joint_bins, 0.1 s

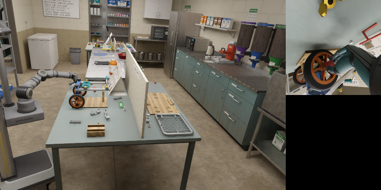R joints -52 69 -62 61 -14 80 -20, 534 4 73, -44 -90 1, 74 -36 -57, 18, tips 13 23 104, 17 53 106, 4 53 105. Torso joints 454. Base. Camera -77 -1840 831, 55 74 -38, 82 -57 8

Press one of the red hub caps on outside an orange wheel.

127 127 128 131 128 126 128 7 128 128 128 128 128 128 128 128 128 128 128 128 128
